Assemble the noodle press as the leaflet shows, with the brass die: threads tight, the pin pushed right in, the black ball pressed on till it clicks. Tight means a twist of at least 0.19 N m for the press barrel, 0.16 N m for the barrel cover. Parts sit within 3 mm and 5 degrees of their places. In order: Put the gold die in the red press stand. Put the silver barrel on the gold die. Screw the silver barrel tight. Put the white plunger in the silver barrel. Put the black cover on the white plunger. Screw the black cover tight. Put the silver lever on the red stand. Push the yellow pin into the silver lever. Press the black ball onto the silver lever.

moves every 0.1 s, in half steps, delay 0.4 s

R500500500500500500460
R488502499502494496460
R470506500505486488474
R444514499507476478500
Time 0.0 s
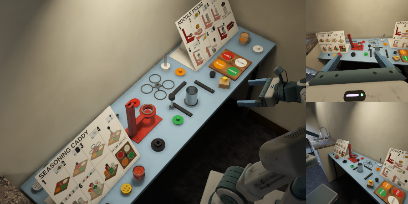C551 R577786487421549538547508588110e604722387

R422522496512464469500
R410530491514454463500
R405534487516450461500
R407536485518446461500
R409540479520442459500
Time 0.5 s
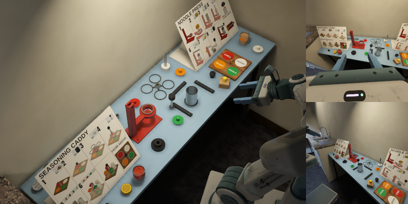C551 R568788487423558529533498594066e600720390

R415542475520440461500
R419544474520440461500
R423546472520438463500e456488534
R427548470520434463500e450488535
R431548470520430465500e444490533
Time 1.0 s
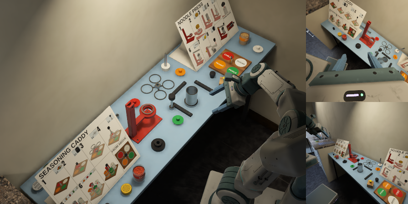C551 R545798482439579506482478596066e590715399

R438548469520430467500
R442548467518428467500
R444548469518426469500
R445548471518422471500
R448548469518422471500
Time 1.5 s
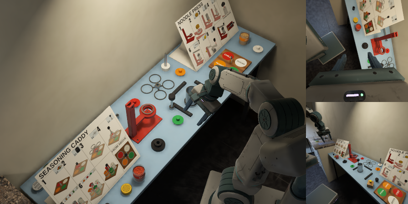C551 R528808476464593495431477568066e580713405

R450546469516420471500
R450544469513418473500
R451544471511416475500
R451544471511416475500
R451544471509416474500
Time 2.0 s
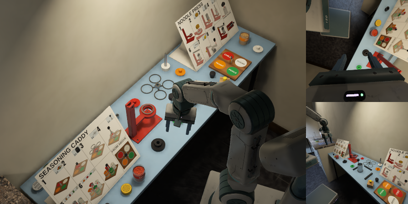C551 R515820467494600497400494507066e561712410

R449542471507414476500
R449542471505414476500
R447542471505412476500
R445544471503412476500e429524474
R445544471503412476500e433526472
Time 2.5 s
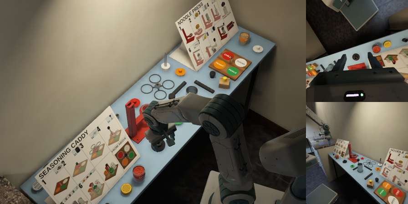C551 R501833459516598513428520433066e538715408

R446546469501414476500
R446548469501414474500
R445552471501414474500
R445554471499414474500
R445558471499414472500
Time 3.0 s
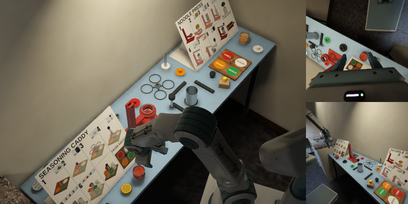C551 R487844451520593531500531405066e521721402

R445564475499414472500
R447572479501414472500
R449576485502416470500
R452578491503422472500
R456574498503432474500
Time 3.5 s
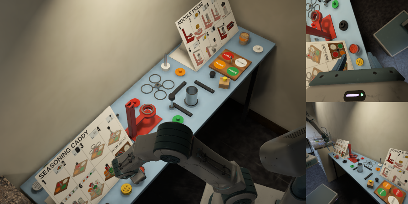C551 R474858443513589544572523434066e505731396

R468562502503448480500
R478544505503464486500
R488526503502480494500
hold
R500502500500498500500
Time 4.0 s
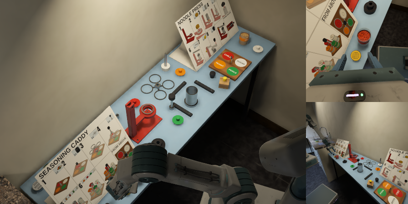C551 R462877441503585552599502490066e490747390

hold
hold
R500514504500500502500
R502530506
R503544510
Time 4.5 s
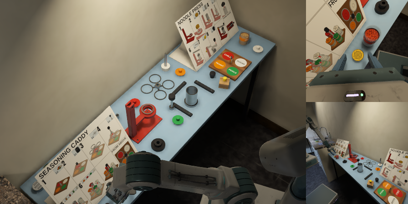C551 R461880441501585553600499500066e488750388

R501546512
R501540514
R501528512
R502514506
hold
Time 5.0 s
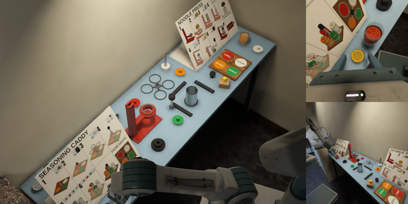C551 R461888443500585553600500500066e483758385

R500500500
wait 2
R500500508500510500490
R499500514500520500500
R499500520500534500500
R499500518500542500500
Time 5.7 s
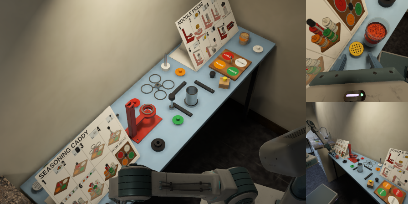C551 R461892444500585553600500500066e481762384

R501500516498542500500
R503500516498534500500
R505500516500522500500
R505500516
R505500510500504500500
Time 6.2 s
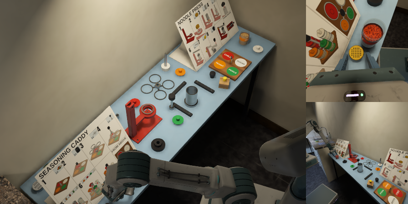C551 R461892448515585551596500472056e480761399

hold
hold
hold
R500500500500500500481
hold
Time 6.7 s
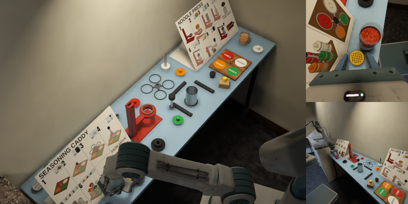C551 R462892452520585549593500462056e479761404

hold
hold
R498490498
R496474494
R495454488
R495438482
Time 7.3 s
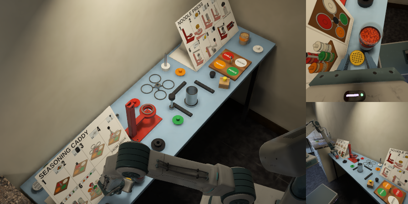C551 R462892452520585549593500462047e479761404

R501426484501512510500
R516416493505532526500
R534420506506554542500
R543434516505570552500
R545452528505578556500
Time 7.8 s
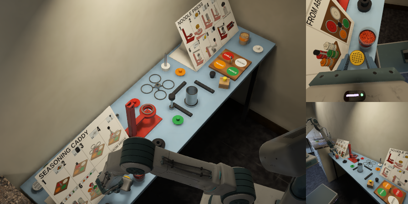C551 R461880448519585548592502460047e485752403

R542464536503582556500
R540470540501582556500
R538474544497584554500
R535478548495584554500
R533480552493584552500
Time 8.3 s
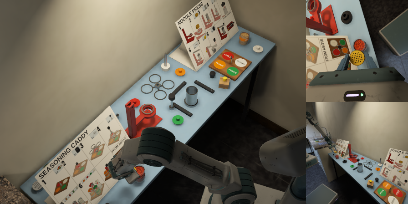C551 R470866452509590544553533422047e497738400

R531484554489584552500
R529486558487584549500
R527488562483584547500
R523488561481584547500
R519490563480584545500
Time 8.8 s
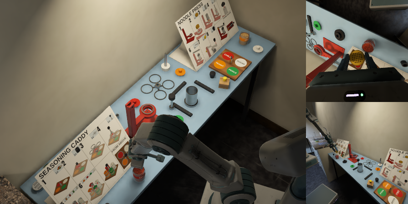C551 R479860466494593536462531413047e508729408

R517492563478582543500
R515494565476580541500
R514494567474580541500
R512496571472580539500
R508498575468582538500
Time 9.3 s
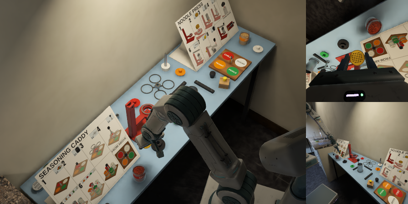C551 R484858480482594530410497456047e518726426

R504500578464584538500
R504502580462584538500
R502504584460584536500
R497506586456582534500
R493508590454582532500
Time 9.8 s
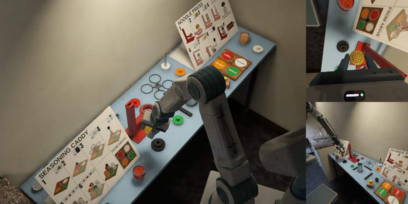C551 R487857500468592522415462537047e539729452

R489512592452580530500
R487516589454576528500
R486522583459566524500
R488524565467552518500
R492526542477532511500
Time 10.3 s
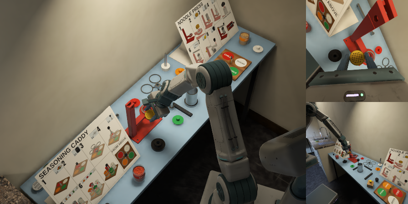C551 R486859522456589513475473593047e543740467

R495520520490516505500
R498512508496506502500
hold
hold
hold
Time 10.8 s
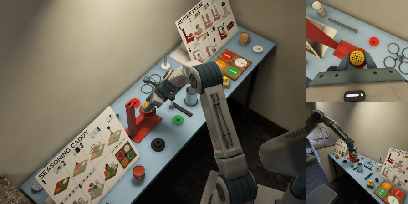C551 R483865536448585509515499599047e539752476

hold
R500500498
R500504498
R500508498
R502510500
R502510500
R500510500
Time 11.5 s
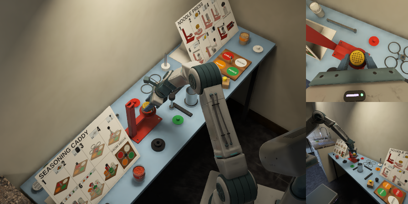C551 R482866537448585509516499599047e539753477

R500510500
R500508500
hold
hold
R500500500500500502532
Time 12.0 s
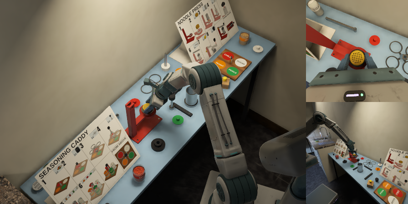C551 R483869537448585509516499599047e539754478

hold
hold
hold
R500498498
R506484498
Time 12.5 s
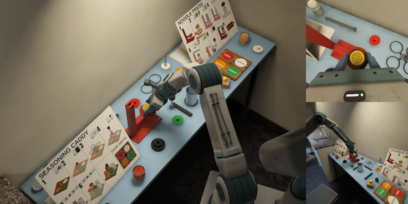C551 R483870537448585509516499599079e540755479

R514466497502500498500
R518456495508492496500
R516458493516480495500
R514470493533462488500
R511482491547444482500
R507488488555432477500
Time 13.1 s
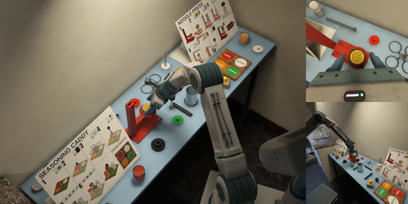C551 R484865536448585510516498599079e541751476

R509490490558430473500
R507492490556428471500
R507492490554428469500
R507494490554428465500
R507496490552428463500
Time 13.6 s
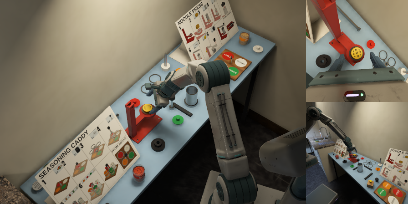C551 R487859534453586520472465589079e546744472

R505494488550428461500
R507496490548428459500
R507496490546430456500
R505496490544432454500
R503496490538440458500
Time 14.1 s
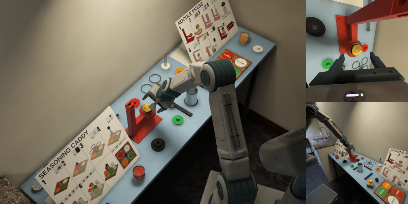C551 R489858532461586533423450538079e548740469

R502496492532448464500
R504498494524464471500
R504498496515476481500
R500498498509488490500
hold
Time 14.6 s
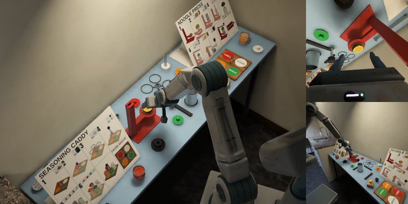C551 R490857529468583547408485465079e537736461

hold
hold
B500500499
B500500492
B500500479
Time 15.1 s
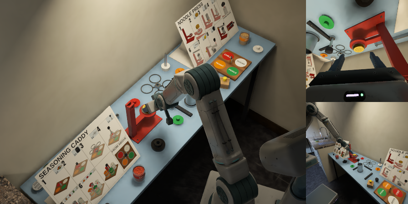C551 R490856529470581550414499450079e533735458

R502500500 B500500462
R504500502 B500500447
B500500435
R502500502 B500500427
B500500422
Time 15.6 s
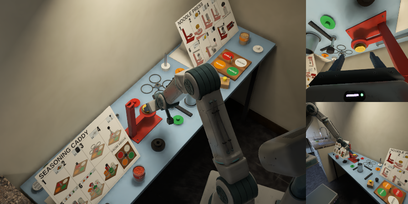C551 R492856530471581551412499452079e534735459

R502500500500502500500 B500500420
B500500422
B500500427
B500500436
B500500447
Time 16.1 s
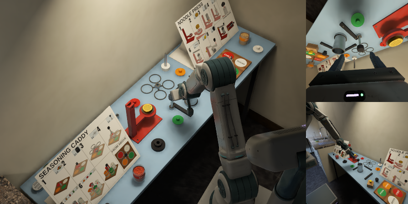C551 R524856546483581556404499472079e550736467

R498500500 B500500461
R496500500 B500500477
R496500500500498500500 B503500492
R496500500 B513500500
B529500502
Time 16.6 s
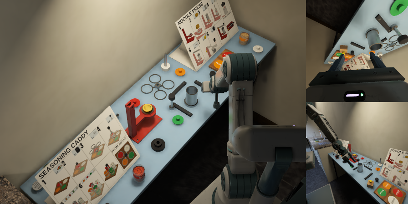C551 R564856554498581558400499498079e569736472

B544500501
B553500501
B554500501
B548500501
B535500501
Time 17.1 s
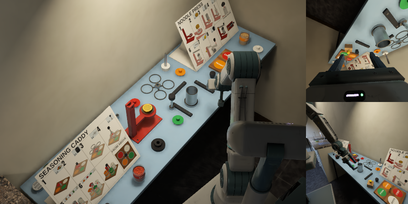C551 R563856560499581559400499500079e564736480

B517500500
hold
hold
hold
hold
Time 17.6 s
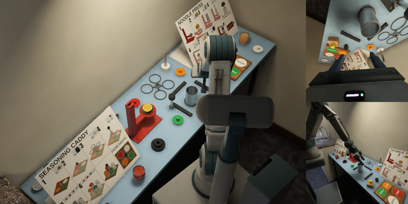C551 R548857578499581558400499500079e550736495

hold
hold
R496502496492490494500
R491504489485476485500
R483506481475460477500
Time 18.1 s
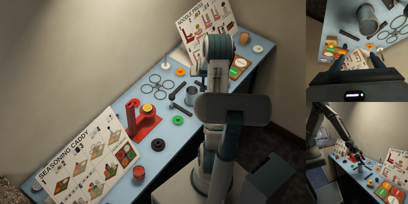C551 R548856578499581558400499500079e551736495

R479510475467448472500
R475510473461438472500
R478512471459432474500
R478514471459430478500
R476516471461430484500
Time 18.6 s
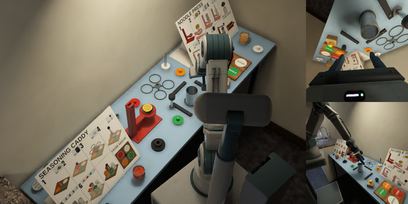C551 R546857575499588548403510480079e548735495

R477516473464436490500
R481518475468444494500
R487520483478460497500
R491520489486474499500
R496512494492488500500
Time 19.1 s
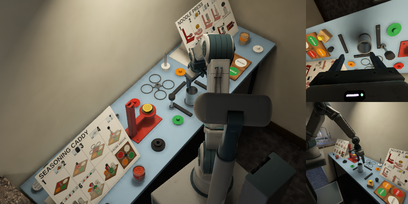C551 R540861568499599516434512426079e553740500

hold
hold
R498518500
R500536502
R500550502
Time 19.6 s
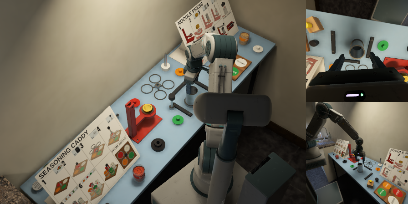C551 R538865565500600501457501410079e555745504

R500548502
R500542498
R500532500
R500516500
hold
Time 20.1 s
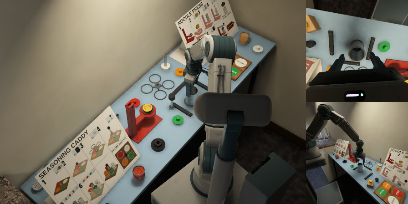C551 R538872565500600501457501410079e554750507

R500500500
hold
hold
R500500500500500500468
hold
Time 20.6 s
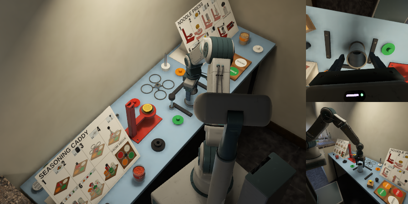C551 R538877565500600501456501410079e554752509

hold
hold
R500490500
R500474500
R500458500
R500454498
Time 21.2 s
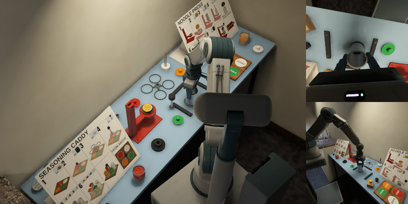C551 R538877565500600501456501410057e554752509

R501454486500488500500
R502458468500472500500
R497460448500450500500
R486458431500430502500
R476456427500416500500
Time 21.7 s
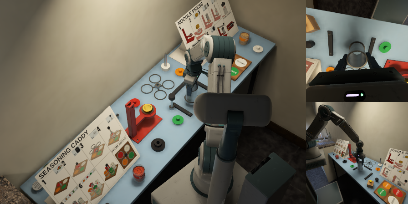C551 R538869564500600501459501409057e555747505

R466456430500410500500
R453458437500408500500
R443462445498406500500
R432464454500408500500
R422466462500408500500
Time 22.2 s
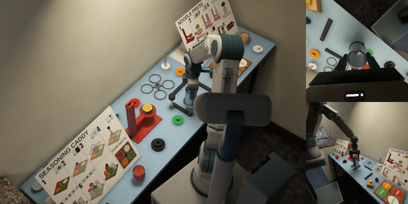C551 R534859548500600502518502402057e559735493

R414470469500408500500
R405474479500408500500
R394478488500408500500
R386484496498408500500
R390494502498418500500
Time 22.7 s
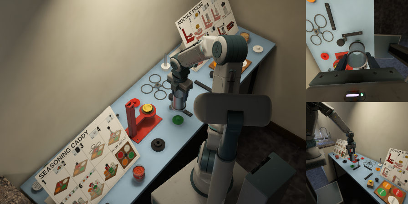C551 R517850536500600502584501445057e558730487

R401506509500432502500
R425514510502452502500
R454520508500472502500
R478518505500488500500
hold
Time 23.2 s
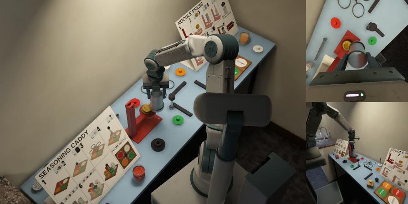C551 R492847535500600501599500511057e552735494

hold
hold
hold
R502502502
R502504502
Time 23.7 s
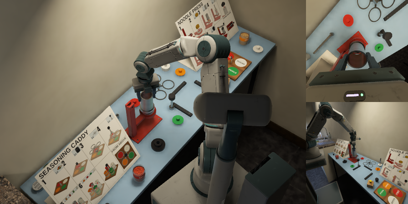C551 R483851536499600501596500529057e547741501

R502510502
R500512502
R500516500
R500514500
R500508498
hold
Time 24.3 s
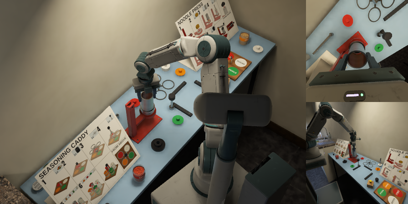C551 R484852537499600501596500528057e547742502

R500508498500500500500
hold
hold
R498502496
R498496496
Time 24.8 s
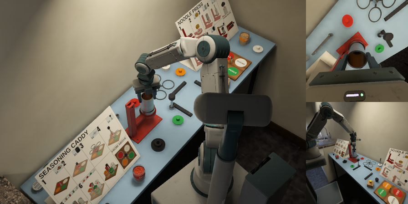C551 R484854537499600501596501528057e547743502

R498502496
R500506498
hold
hold
hold
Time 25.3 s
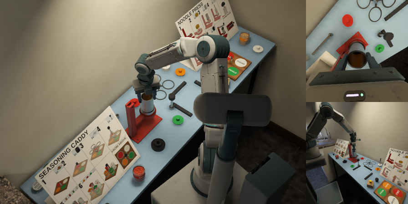C551 R484854537499600502596501528057e547743502

R500500498500546500500e490496495
R500502498500594500500
R500502498500620500500
R500502498500620502500
R500502498500622502500
R500502498500622502500
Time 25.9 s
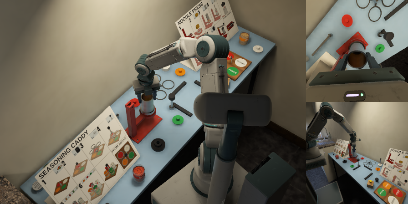C551 R484855537499600502600501509057e544742501

R500502498500622502500
R500502498500622502500
R500502498500622500500
R500502498500622500500
R500502498500622500500
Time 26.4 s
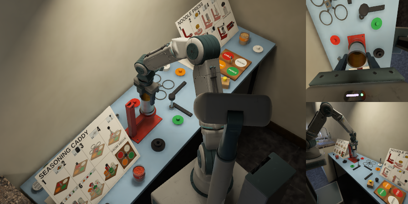C551 R484855537499600501558502419057e535737495

R500502498500622500500
R500502498500620500500
R500502498500622500500
R500502498500622502500
R500502498500622502500
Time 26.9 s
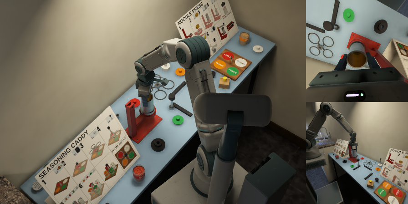C551 R484855537499600501468501405057e527735490

R500502498500622502500
R500502498500622502500
R500502498500622502500
R498502498500620502500
R498502498500620502500
